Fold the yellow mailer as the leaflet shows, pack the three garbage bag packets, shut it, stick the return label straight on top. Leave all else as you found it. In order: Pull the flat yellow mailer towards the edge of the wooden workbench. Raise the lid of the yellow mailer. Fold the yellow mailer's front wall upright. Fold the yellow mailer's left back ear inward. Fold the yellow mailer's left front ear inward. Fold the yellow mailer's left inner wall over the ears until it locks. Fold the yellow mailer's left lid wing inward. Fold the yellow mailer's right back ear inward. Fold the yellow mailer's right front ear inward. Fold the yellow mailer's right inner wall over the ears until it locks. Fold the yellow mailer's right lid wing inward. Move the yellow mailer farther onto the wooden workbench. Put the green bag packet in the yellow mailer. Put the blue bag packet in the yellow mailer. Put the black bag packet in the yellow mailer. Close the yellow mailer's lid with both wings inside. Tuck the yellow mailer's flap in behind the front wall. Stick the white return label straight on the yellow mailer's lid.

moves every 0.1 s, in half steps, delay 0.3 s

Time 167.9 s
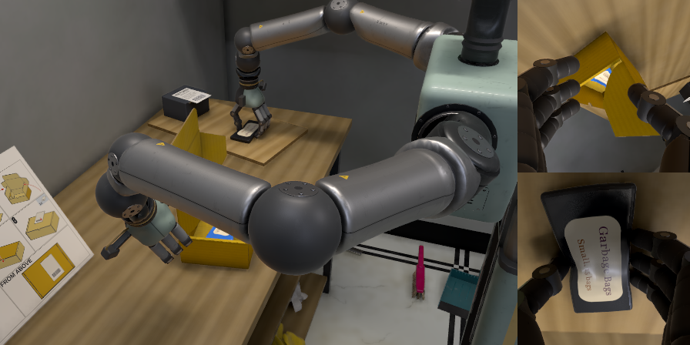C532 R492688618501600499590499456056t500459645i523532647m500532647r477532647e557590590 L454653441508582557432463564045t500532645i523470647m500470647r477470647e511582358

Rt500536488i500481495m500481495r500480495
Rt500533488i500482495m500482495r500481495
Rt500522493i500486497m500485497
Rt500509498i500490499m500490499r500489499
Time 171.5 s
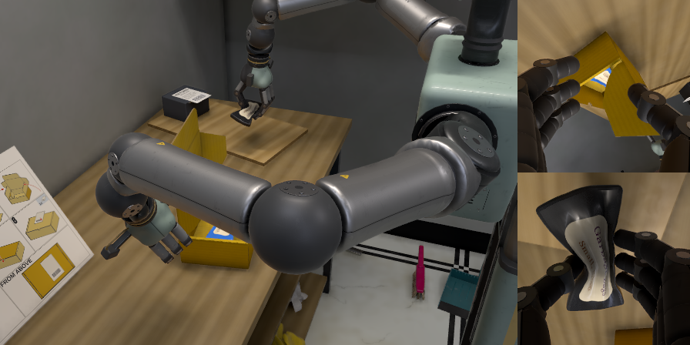C532 R495661593489599508592513464029t500472646i523518647m500518647r477518647e575572598 L454653441508582557432463564045t500532645i523470647m500470647r477470647e511582358

R511500371496486493500e451478454
R512504373495488491500e448490454
R510504372493488492500e446496450
R508502373494488494500
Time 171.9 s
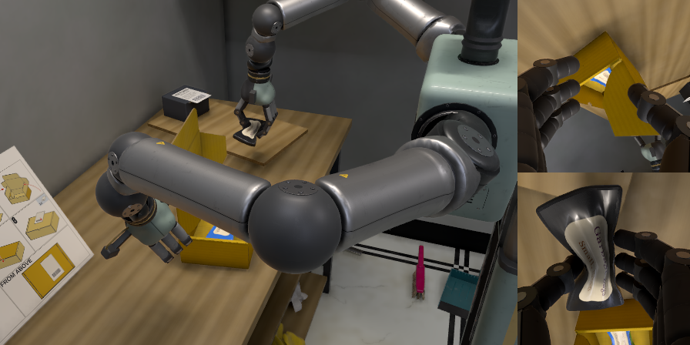C532 R498661565494600504596507473029t500472646i523518647m500518647r477518647e568569593 L454653441508582557432463564045t500532645i523470647m500470647r477470647e511582358

R498502376497488495500
R480506380498492497500
R458510383
R444510387
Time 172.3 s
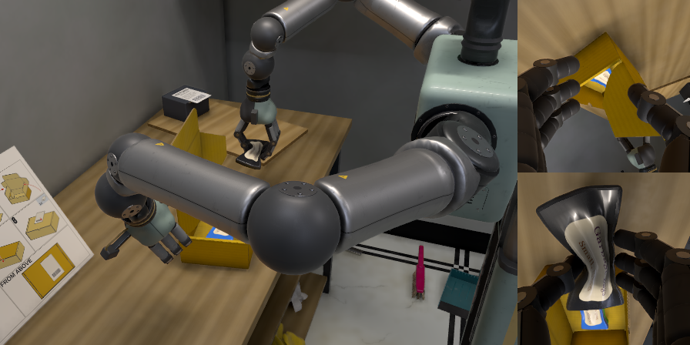C532 R499663537499600501598501482029t500472646i523518647m500518647r477518647e557567582 L454653441509582557432463564045t500532645i523470647m500470647r477470647e511582358

R440518392e439520390
R440528396498500501500e446526386
R452552417
R468588452
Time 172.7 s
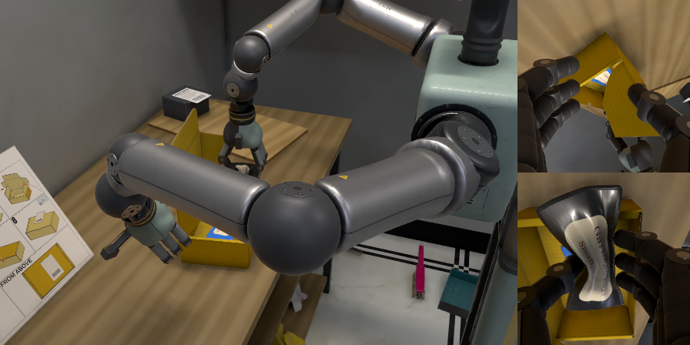C532 R489665511500600501599500485029t500472646i523518647m500518647r477518647e542569562 L454653440508582557432463564045t500532645i523470647m500470647r477470647e511582358

R485586481
R496542498
R502508503
hold
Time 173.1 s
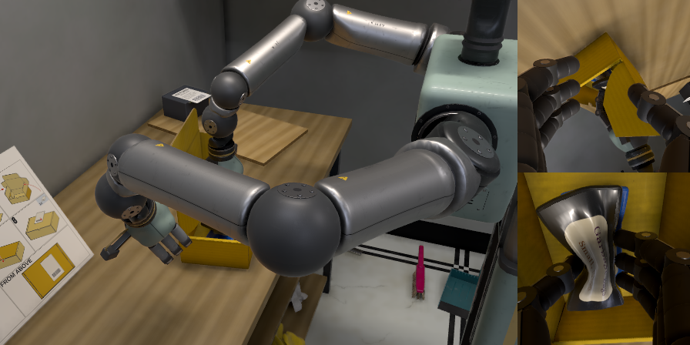C532 R479680495501600500599499485029t500472646i523518647m500518647r477518647e532578542 L454653440508582557432463564045t500532645i523470647m500470647r477470647e511582358

hold
hold
hold
R505498504
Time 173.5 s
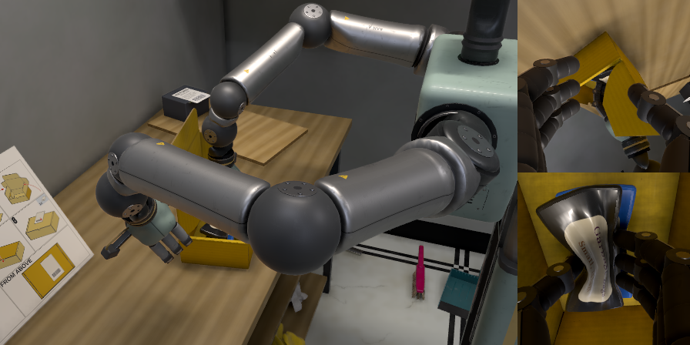C532 R479683495500600500599500484029t500472646i523518647m500518647r477518647e531582541 L454653441508582557432463564045t500532645i523470647m500470647r477470647e511582358

hold
R504496502
hold
hold
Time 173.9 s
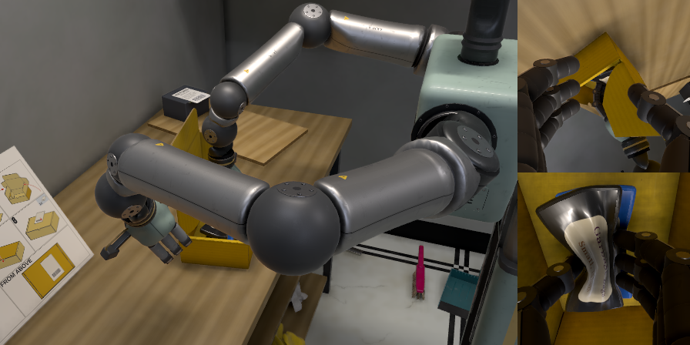C532 R479683495500600500599500485029t500472646i523518647m500518647r477518647e531582541 L454653440508582557432463564045t500532645i523470647m500470647r477470647e511582358

Rt500503499r500498499
Rt500498499i500505500m500505500r500505500
Rt500490499i500517500m500517500r500517500
Rt500485500i500523500m500523500r500523500
Rt500486499i500522499m500522499r500522499
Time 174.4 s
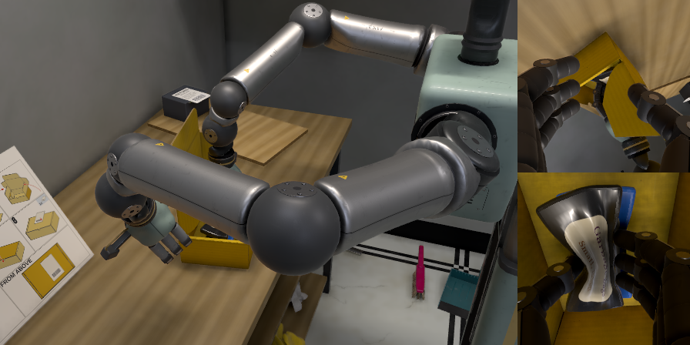C532 R479683495500600500599500485029t500472646i523518647m500518647r477518647e531582542 L454653440508582557432463564045t500532645i523470647m500470647r477470647e511582358

Rt500489499i500514499m500513499r500513499
Rt500495499i500506499
Rt500498500m500501500r500501500
hold
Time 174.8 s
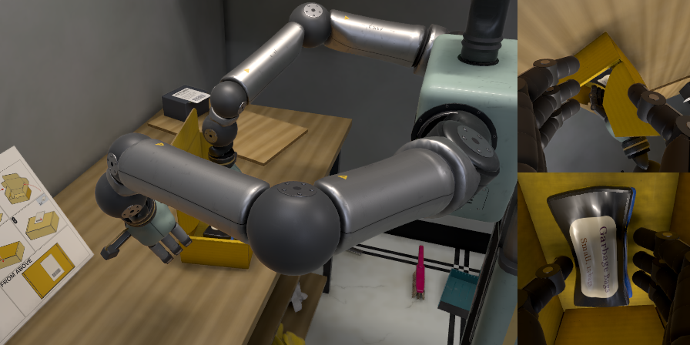C532 R479682495500600500599500485062t500459646i523538647m500538647r477539647e531582542 L454653441508582557432463564045t500532645i523470647m500470647r477470647e511582358

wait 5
R503496501
R503478501
R503458501
R503448501
R503450501
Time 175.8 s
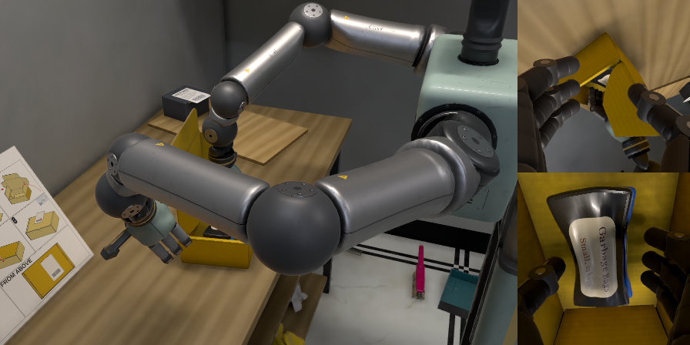C532 R479682495500600500599500485072t500454645i523544646m500544647r477544647e531582542 L454653441508582557432463564045t500532645i523470647m500470647r477470647e511582358

R504470502
hold
R503498501
hold
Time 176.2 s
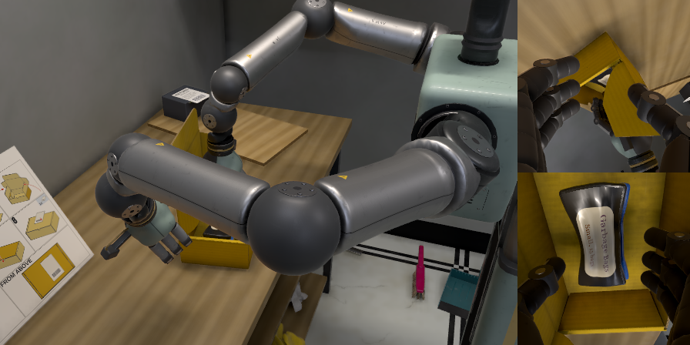C532 R479673495500600500599500485072t500454645i523544646m500544647r477544647e533576542 L454653441508582557432463564045t500532645i523470647m500470647r477470647e511582358

hold
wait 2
R503498501
hold
hold
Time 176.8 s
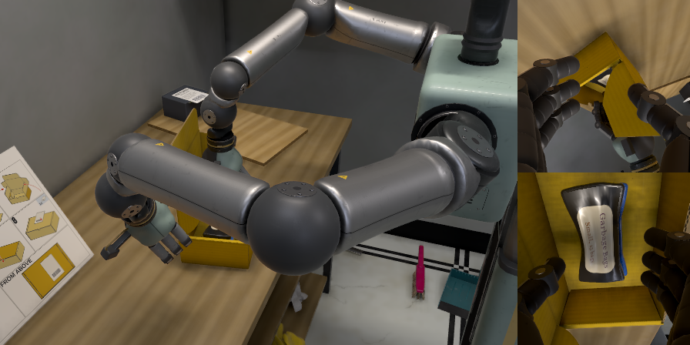C532 R479671495500600500599500485072t500454645i523544646m500544647r477544647e533576542 L454653441508582557432463564045t500532645i523470647m500470647r477470647e511582358

R530472524
R557450550e533448562
R572460574500512500500e546444580
R576480583500526500500
R559492579499544498500
R541496571499560498500
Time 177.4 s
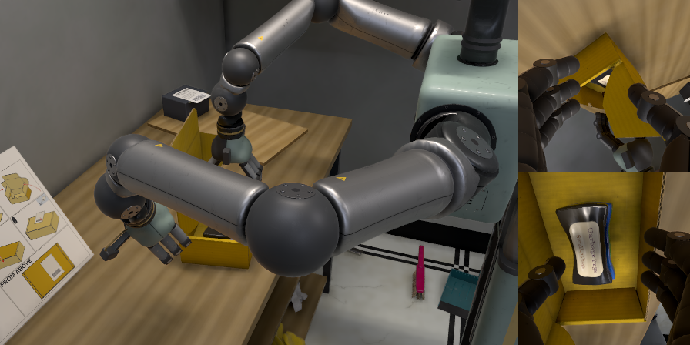C532 R486665502499600500599501484072t500454645i523544646m500544647r477544647e537570549 L454653440509582557432463564045t500532645i523470647m500470647r477470647e511582358

R531498565499564498500e532498551
R529496562499566498500e534488543
R522498561497564499500e532500544
R513502562494564497500e530518548
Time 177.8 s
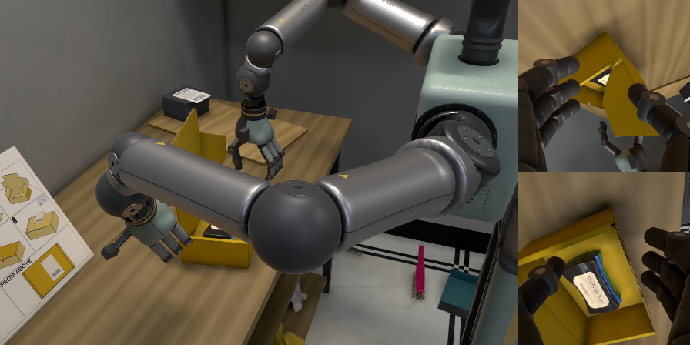C532 R497664517500600500589500455072t500454645i523544646m500544647r477544647e546567568 L454653441508582557432463564045t500532645i523470647m500470647r477470647e511582358

R499508563488564495500e528530549
R486512559483562494500e527536547
R478514559481562495500e525538543
R476514558479562496500e527540542
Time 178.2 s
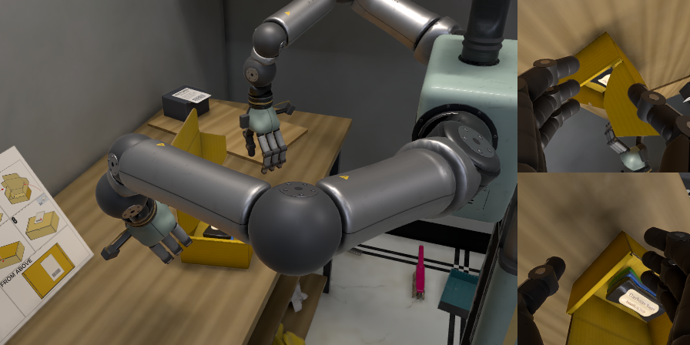C532 R501664532501600496551496414072t500454645i523544646m500544647r477544647e554567579 L454653440508582557432463564045t500532645i523470647m500470647r477470647e511582358

R471516554472558495500e527544540
R462522547466552497500e524560537 L503496505
R446530526454532501500e507578524 L499482531
R435534507447514505500e491576508 L496470553
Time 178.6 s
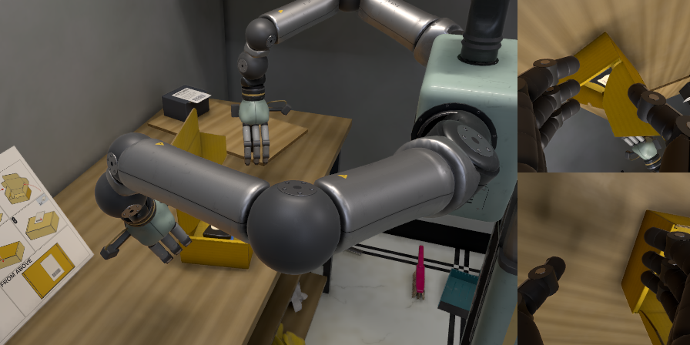C532 R496667543500599483513483402072t500454645i523544646m500544647r477544647e561575589 L454653441508582557432463564045t500532645i523470647m500470647r477470647e511582358

R457524502464506505500 L499478542
hold
R502496496
L504496495
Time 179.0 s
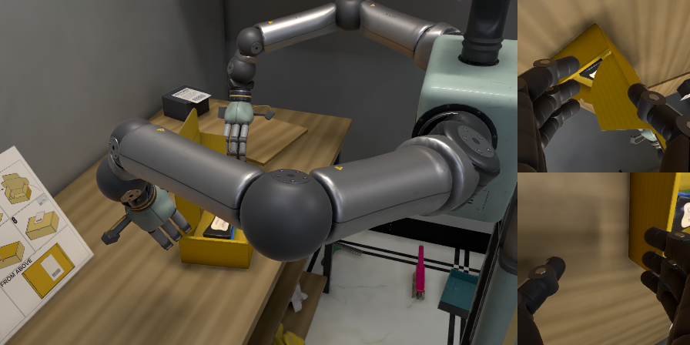C532 R483674548493586450487449415072t500454645i523544646m500544647r477544647e563589595 L453649448508582557432463564045t500532645i523470647m500470647r477470647e509580361

R502498496 L502498503
R499500487 L501498522
R497502474 L502498540
R497502467 L507498549
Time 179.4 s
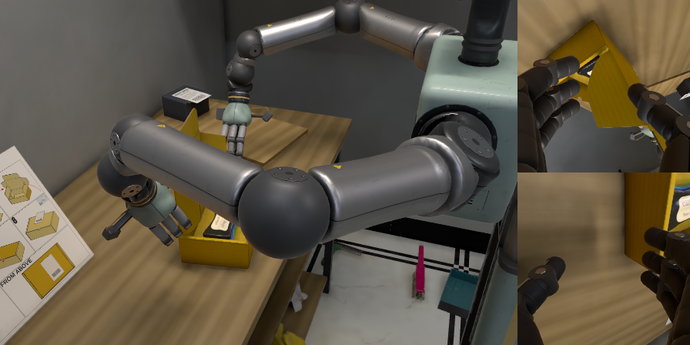C532 R483674548492585448487447416072t500454645i523544646m500544647r477544647e563592595 L453649448508582557432463564045t500532645i523470647m500470647r477470647e509580362

R498500464 L512498549
R497500463 L512496549
R498502464 L513498546
R497510471 L519498542
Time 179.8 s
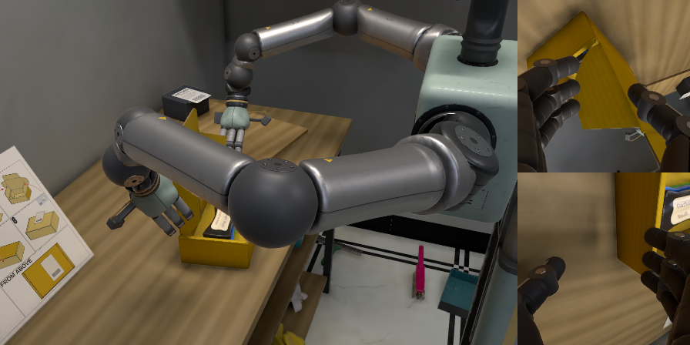C532 R482674542492585448487447416072t500454645i523544646m500544647r477544647e561592594 L453649457509582557432463564045t500532645i523470647m500470647r477470647e506579365

R499520478 L524498537
R502528487 L518498524
R502528496r500501499
R503518501
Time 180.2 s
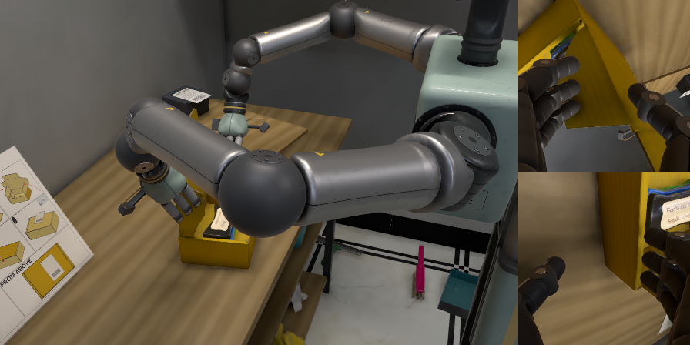C532 R481675536492585448487447416072t500454645i523544646m500544647r477544647e559594592 L456649465508582557432463564045t500532645i523470647m500470647r477469647e503579370

hold
Ri500498501r500498500 Lr500500499
Ri500497501m500497500
Ri500496501m500496500r500497501
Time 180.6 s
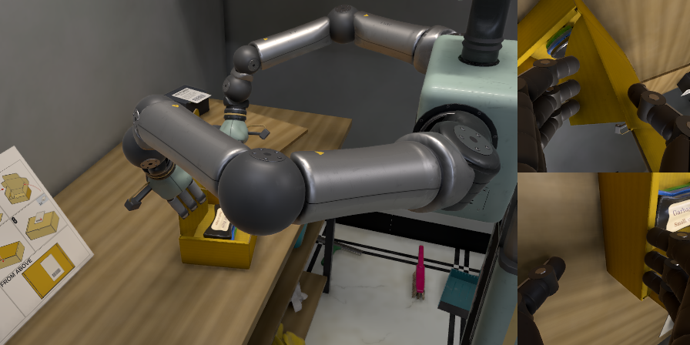C532 R481679534491584447487446417074t500454645i523546646m500546646r477546646e558597592 L458648468508582557432463564045t500532645i523470647m500470647r477469647e502579371

Lr500501500
Ri500495501m500495501r500496501
L500500500
Ri500494501r500496501
Rm500495501r500496501
Ri500494500m500495500r500495500
Rm500495500
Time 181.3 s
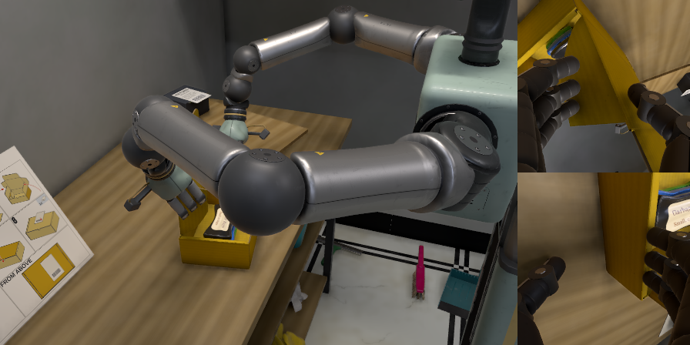C532 R481679534491584446487445417074t500454645i523546647m500546647r477545646e558597592 L458649468508582557432463564045t500532645i523470647m500470647r477469646e502579371

Ri500494500m500495500 L509500499501500502500e502496496
Rm500495500 L523502496501498506500
L533504493502498511500r500501501
L535510493502498515500
R503516501497500499500 L535512496504500519500
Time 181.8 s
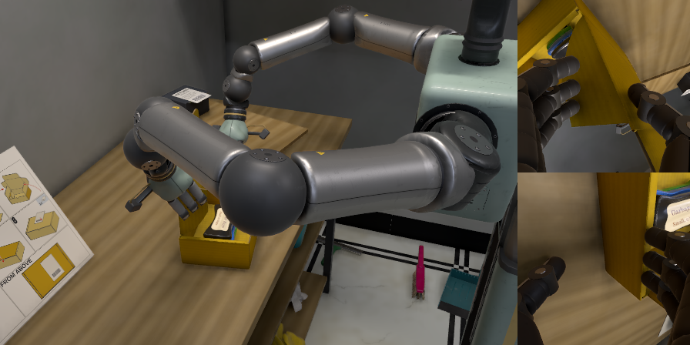C532 R481679534491584446488445417073t500454645i523544647m500544647r477544646e558597592 L458649468508582557433462564045t500532645i523470647m500470647r477469646e503579370

R502520499485500502500 L533516497504500519500t500499500r500501500
R502524496476500502500 L531518498501500518500t500498500
R501524497471498503500r500497501 L530522496501500518500
R502522499479498503500i500495500 L530526496504500519500t500497500
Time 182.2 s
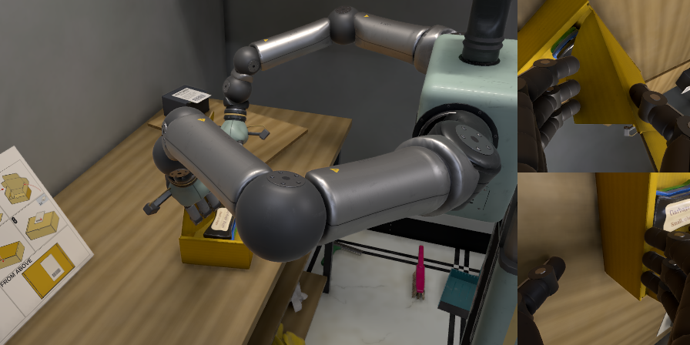C532 R480680534491581442488442420072t500454645i523544647m500544646r477544646e559598592 L466651467497581559437452562046t500534645i523470647m500470647r477470647e507581362

L530530496503500521500
Ri500494500 L528532496501500522500
Rm500495501 L525534495503502521500t500496500
L518532494500508521500r500500499
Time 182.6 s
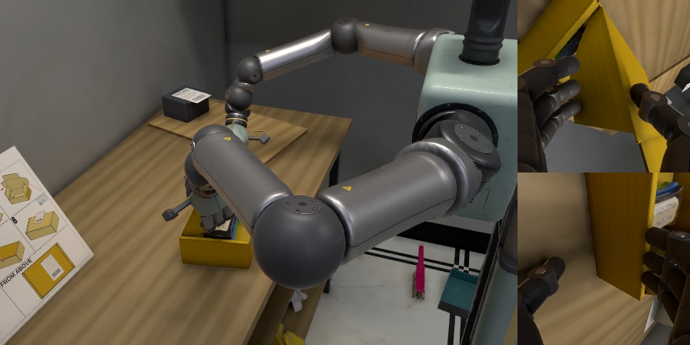C532 R480682533490568428491427432073t500454645i523545647m500544646r477544647e561605594 L471655466485578560445442560046t500534645i523470647m500470647r477470647e512586356

Ri500493500 L508526491494518517500
L501524490491526512500t500495500
Rm500494500 L498528489489530509500e492494507
R506498506508500498500 L504532491490528506500t500495499
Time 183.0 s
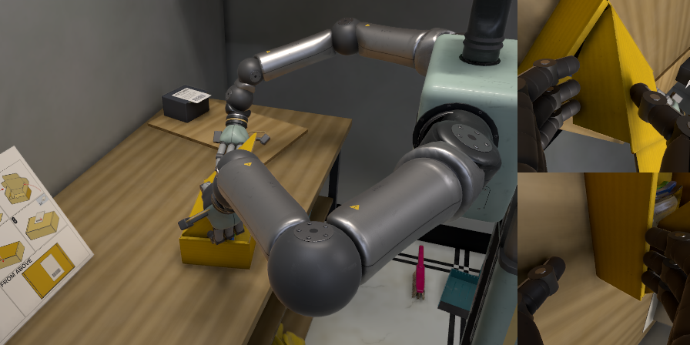C532 R480682533489568428491427432073t500454645i523545646m500545647r477544647e562606594 L476661465475574562458434562046t500534645i523470647m500470647r477470647e516591351

R513474518514500496500 L507534492490522503500t500495499
R518456531520500495500i500494500r500496500e504446507 L512536493493514500500
R522446543526500497500i500501500m500501500r500500499e509434504 L518536494
R523460535524500498500i500504500m500504500r500502500 L516528495
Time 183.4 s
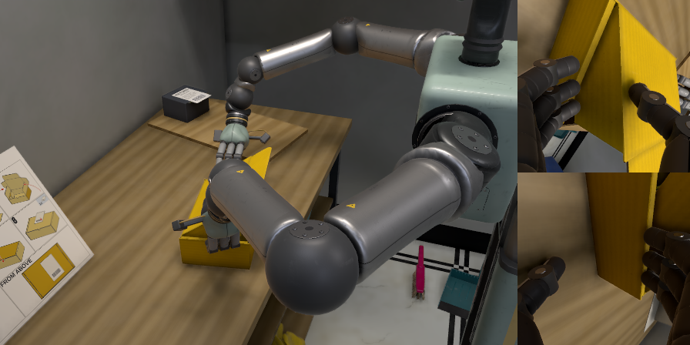C532 R481681534490570429491429431071t500454645i523542647m500542647r477543647e562606594 L476667463482577561476436573045t500533645i523470647m500470647r477470646e515591352

R513482518i500505500r500503500 L509518495
R505496504503500498500 Lt500496499
R500500500
hold
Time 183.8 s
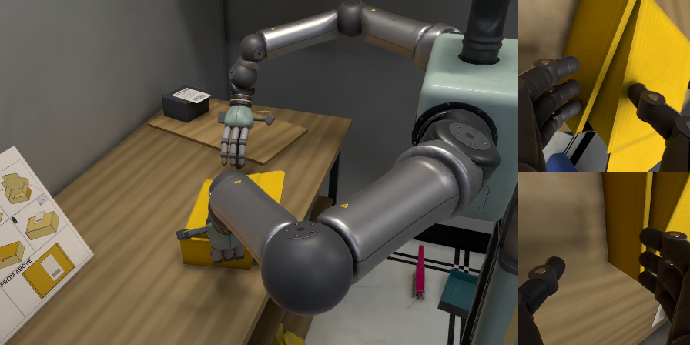C532 R485672542491581441489441420070t500454645i523541647m500542647r477542647e565594597 L479673463485578560479438576044t500532645i523470647m500470647r477470646e514592352

R508476502515500498500t500497500i500504500m500504500r500504500
R519436510543498494500t500494500i500508500m500508500r500508500
R527412510558490497500t500490500i500511500m500511500r500510500
R529418502558476504500t500489500i500512500m500512500r500511500 Lt500498500
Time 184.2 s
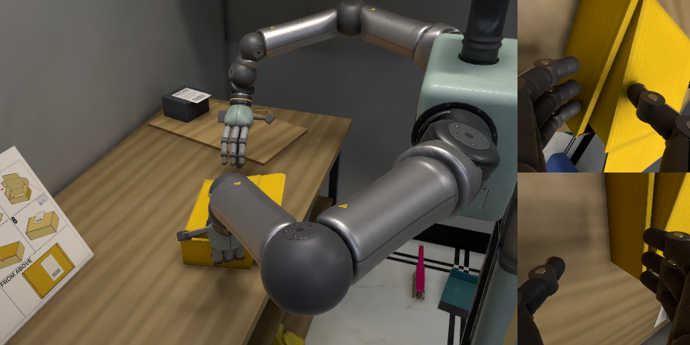C532 R484672542492581442489441420072t500454645i523543647m500543647r477543647e564594596 L479674463485578560479438576044t500531645i523470647m500470647r477470646e514592352

R527440491546460513500t500488500i500511500m500511500r500511500
R521460481530448520500t500486500i500511500m500511500r500512500e502442476 Lt500498500
R518476476519440521500t500488500i500511500m500511500r500511500e510462490 Lt500498500
R516484472513436523500t500491499m500508499r500508499e512476497
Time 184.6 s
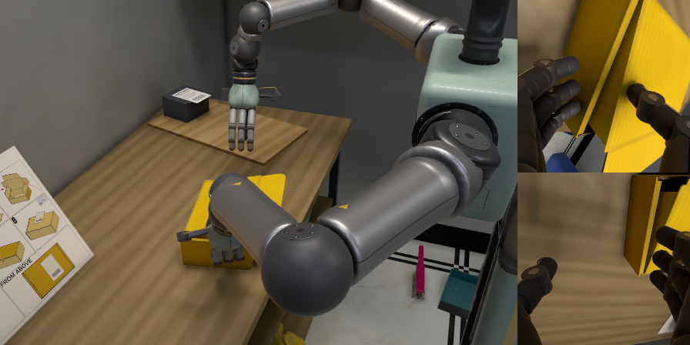C532 R490656544495597478501478402094t500444645i523555647m500556647r477555647e562576591 L479674462485578560479438576044t500531645i523470647m500470647r477470646e514592352

R516486468510434522500e514486504
R517486469510436522500e515490505 Lt500499500
R515486470510436522500t500499500e516490507
R515486470510436522500e516490507
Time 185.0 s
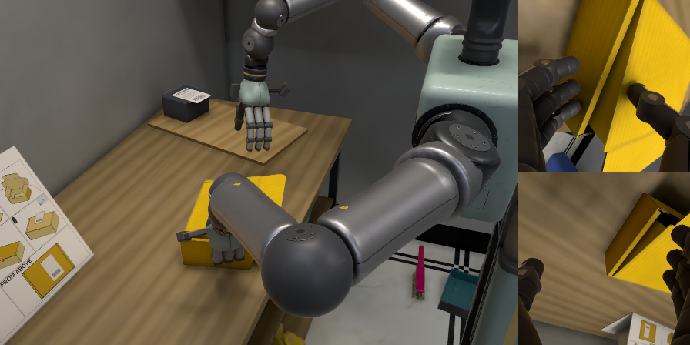C532 R493651539486598488546495411118t500432645i523568647m500567647r477567647e564566588 L479674462485579560479438576044t500531645i523470647m500470647r477470646e514592352

R515488470510436522500e517492509
R514488471509436523500e520494511
R514488471509436523500 Lt500499500
R515486470510436522500
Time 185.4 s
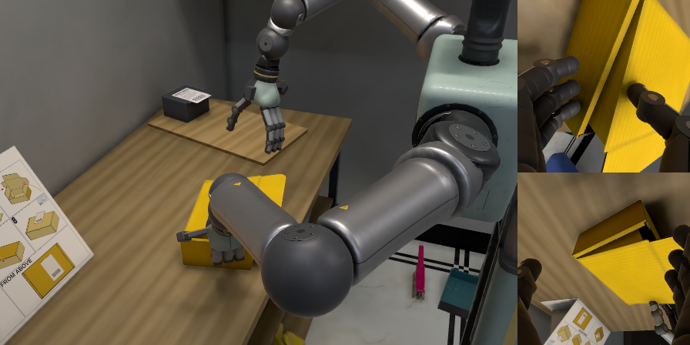C532 R496648532476596486582512444120t500430645i523568647m500568646r477568646e568564590 L479674462485579560479438576044t500531645i523470647m500470647r477470646e514592352

R515486470510436522500
R515486470510436522500 Lt500500499
R514488471510436522500
R514486471509434525500e513502506
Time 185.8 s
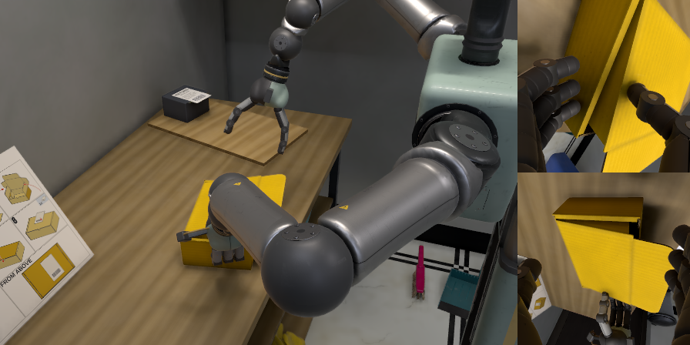C532 R498645525468593480595530490120t500430645i523568647m500568646r477568646e572563592 L479674462485579560479438576044t500531645i523470647m500470647r477470646e514592352

R515486466509434525500e513498506 L503498501t500500501
R517486458509436523500e505498501 L503498501t500500501
R520488435506448522500
R521492405499468519500 L503498501500502500500
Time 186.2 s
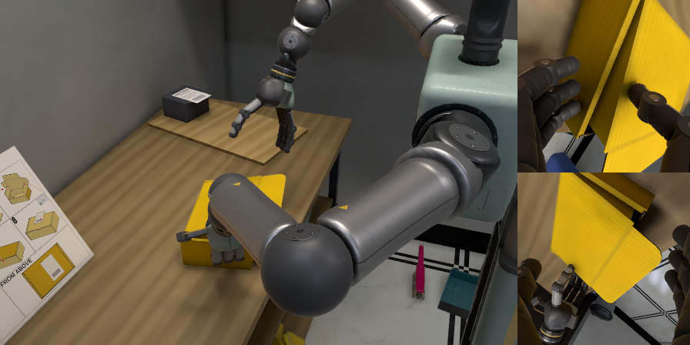C532 R501643519465589471584543532120t500430645i523568647m500568646r477568646e575563594 L479674462485579560479438576044t500532644i523470647m500470647r477470646e514592353

R517504382495484512500
R506520374e414492432
R502536404497500502500e424500435
R506546455
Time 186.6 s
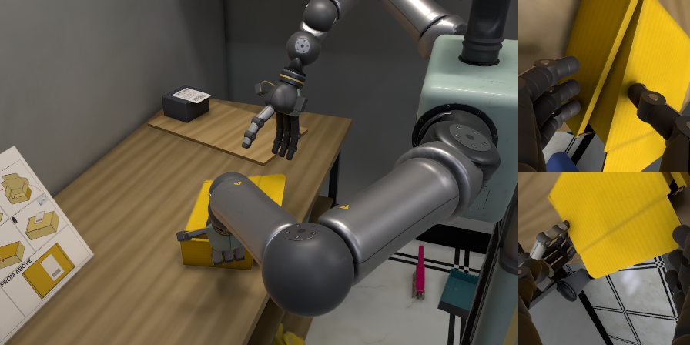C532 R504641505464585461559553561120t500430645i523568647m500568646r477568646e573562592 L479674462486579560479438576044t500532645i523470647m500470647r477470646e514592352

R510548494 L487486485499500498500t500499500
R510550506 L460462454497500495500
R506538503 L426456452495506491500
R504518500 L396470488492514486500
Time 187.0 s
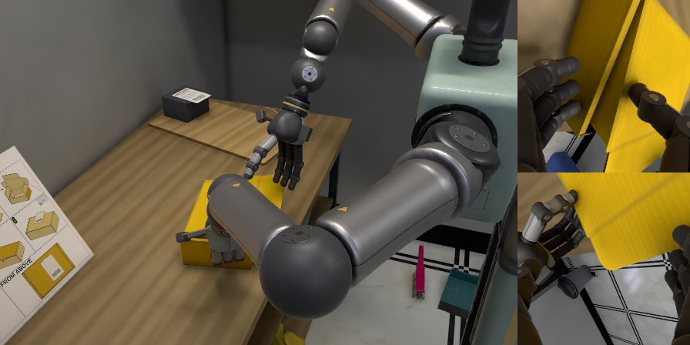C532 R505648484463583459556555562120t500430645i523568647m500568646r477568646e558562580 L479674462486578560479438576045t500533645i523470647m500470647r477470646e514592353

L394488545486528492500
R500500504 L418498591481546507500e397450654
L446502614479556519500e414450667
L465502619479558528500e438458665
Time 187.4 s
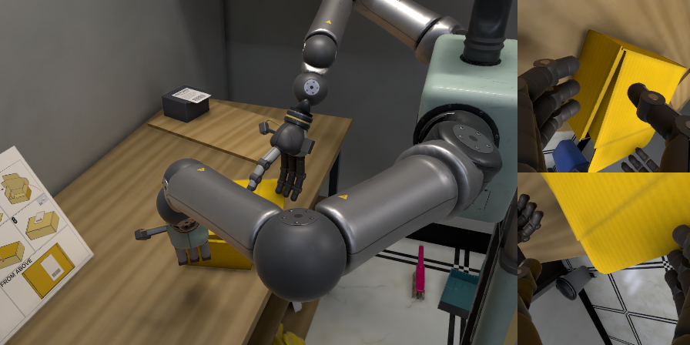C532 R507656484463583459556556561120t500430645i523568647m500568646r477568646e555567581 L461667456497582557480443580044t500532645i523470647m500470647r477470646e512589355

L478510619482556529500e458470663
L490524619484550525500e471490662
L507542616489536520500
L526562610495518512500
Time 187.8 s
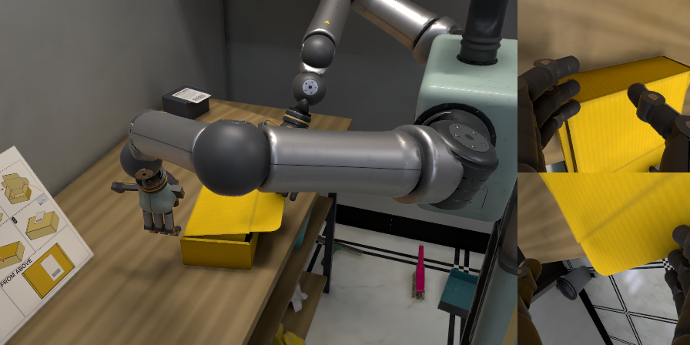C532 R506656485463583459556556561120t500430645i523568647m500568646r477568646e556567581 L449668480506590543524457587044t500532645i523470647m500470647r477470646e494578389

L531556579
Rm500501500 L519526533501500502500
L505504504
L502498496
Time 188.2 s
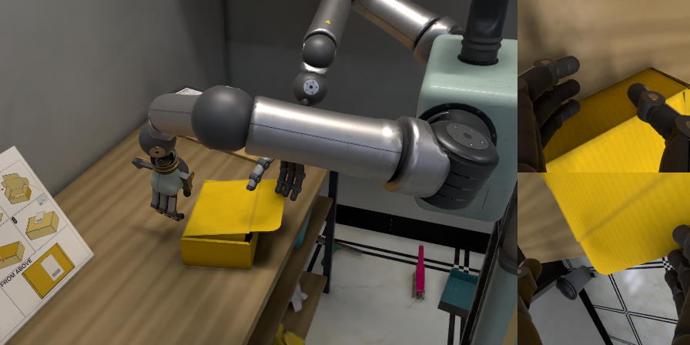C532 R506656485463583458556556561120t500430645i523568647m500568646r477568646e556567581 L451679504505594535547467582044t500532645i523470647m500470647r477470646e489580419

hold
hold
hold
R500500500
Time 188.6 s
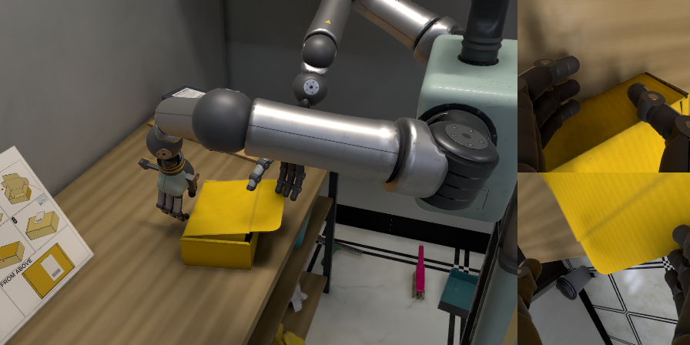C532 R506656485463583459556556561120t500430645i523568647m500568646r477568646e556567581 L452681506504593535547467582044t500532645i523470647m500470647r477470646e489582422

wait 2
R502500499
Rm500500501
R502504499
R503522498 L510500497
R506544494m500499500 L518502494
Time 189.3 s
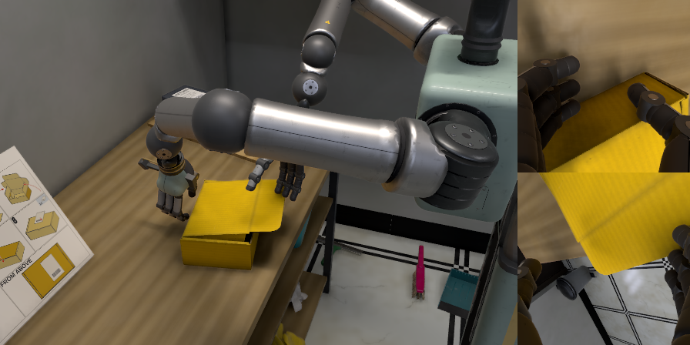C532 R506656485463583459556556561120t500430645i523568647m500568647r477568646e555567581 L452681506504593535547467582044t500532645i523470647m500470647r477470646e489582422

R508556493e479534496 L522502494
R507556496 L518500494
R511556498m500500499 L511500496
R511560498 L508502498t500501500
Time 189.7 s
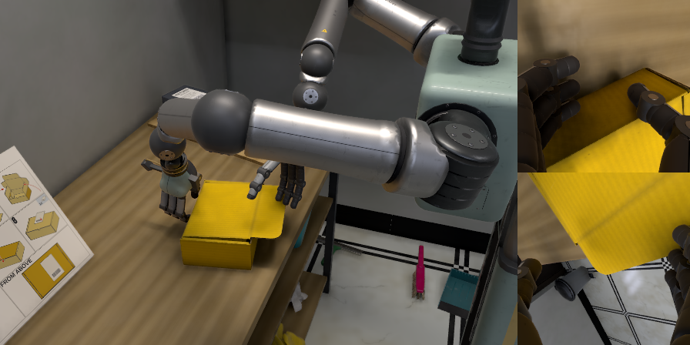C532 R507663484463583458556556561120t500430645i523568647m500568647r477568646e553571580 L454681506504593535547467582044t500532645i523470647m500470647r477470646e489582421

R504560500i500502499
R502554499m500501500
R503534501i500503499
R498508501
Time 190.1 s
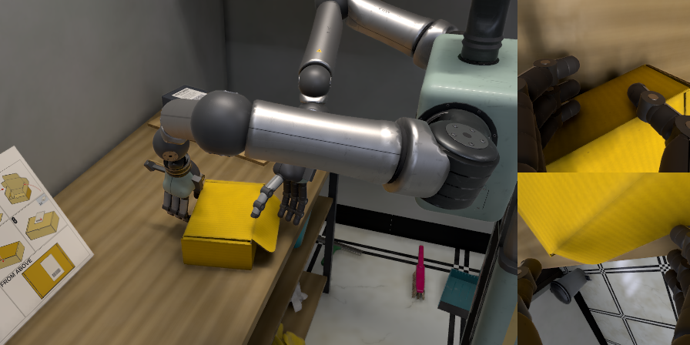C532 R508674484463583459556555562119t500430645i523567647m500567647r477568646e550578579 L456681505504593536547467582044t500532645i523470647m500470647r477470646e489582419

R491488501
R482476501i500499501
R477468504i500497501
R477464504499498503500i500495502e509476504
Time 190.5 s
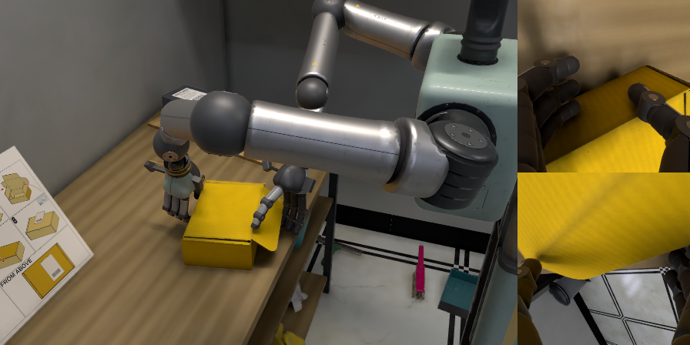C532 R508680484463583459556556561120t500430645i523570646m500568647r477568646e548585580 L456681505504593535547467582045t500532645i523470647m500470647r477470646e489582419

R479464503498498504500i500494502e510480506
R480466505i500493503e510482506 Lt500501500
R480466505499498503500i500492503
R479464503500498504500
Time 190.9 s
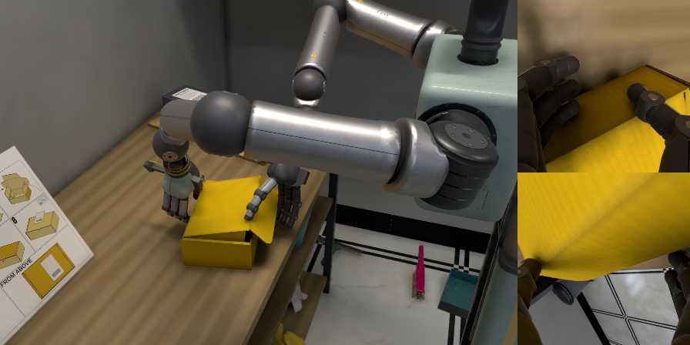C532 R504674484462583458556556560121t500430645i523572645m500568647r477568646e549581580 L455681505504593535546467582044t500531645i523470647m500470647r477470646e489582420

R479464503i500493502 Lt500502500
R477466504i500493502
R474472503503498498500t500502501i500493502 Lt500502500
R471476503507498496500t500503501 Lt500502500
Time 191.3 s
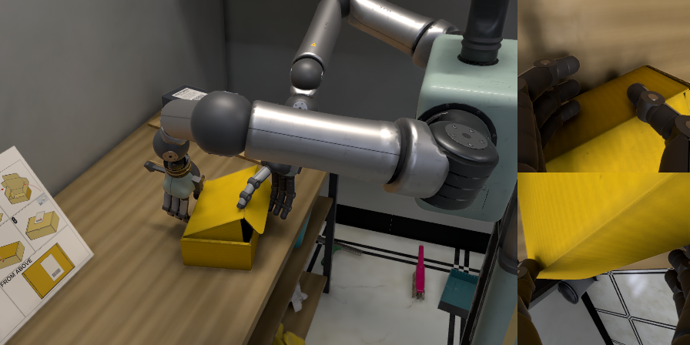C532 R500667485461581457555558559122t500429644i523570646m500568647r477568646e551577581 L456681505504593535546467582044t500531645i523470647m500470647r477470646e489582420

R468488505511498491500 Lt500502500
R468500509515498487500t500504501 L506498499500502500500t500503500
R479502508513498490500t500505502 Lt500503500
Rt500507502
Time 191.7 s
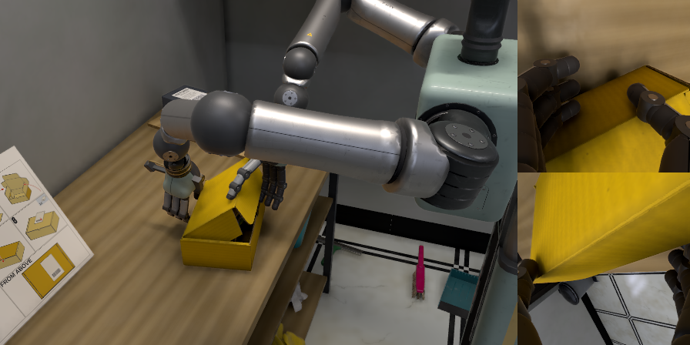C532 R495662486462583459557556561123t500428644i523568647m500568647r477568646e551573579 L456681505504593535547467582044t500531645i523470647m500470647r477470646e489582420

Rt500508503i500497501
R502500503t500509503
Rt500509503i500498500
Rt500510503
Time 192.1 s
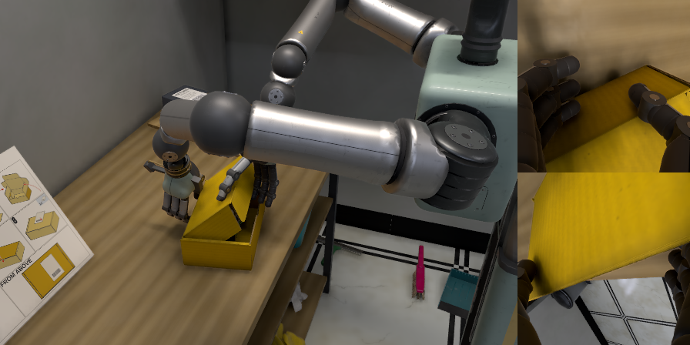C532 R491662487466587463559550563124t500427644i523566647m500568647r477568646e549571575 L456681505504594535547467582045t500533645i523470647m500470647r477470646e489582420

Ri500499500
R503504501511498491500t500510503 Lt500500499
R504510500519500485500t500511503
R502512496524500482500i500499501
R502514496524498482500t500511503 Lt500501500
